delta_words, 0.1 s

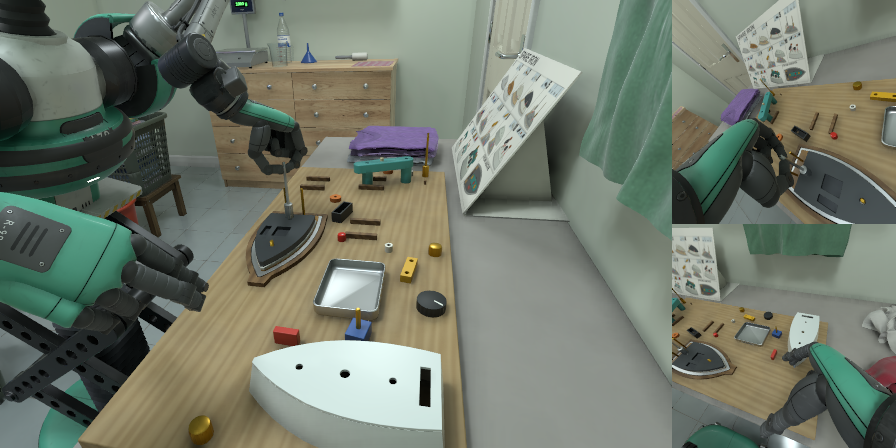R -193 210 293, -4 80 59, 96 20 -19, 96, tips 15 -9 124, 24 102 126, 7 103 125, -10 40 66, -21 39 60. L -98 238 618, 8 100 -2, -80 5 -60, 0, tips 18 -38 106, 19 -52 108, 7 -45 63, -10 -42 56, -22 -42 51. Base. Camera 364, -2 48 88, 100 4 0

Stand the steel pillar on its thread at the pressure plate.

R right 1t500500500i500502500m500500500r500500500l500500500 L right 4 down 2 near 2 cw 29t503483489i504517487r500500500l500500500 B500500500
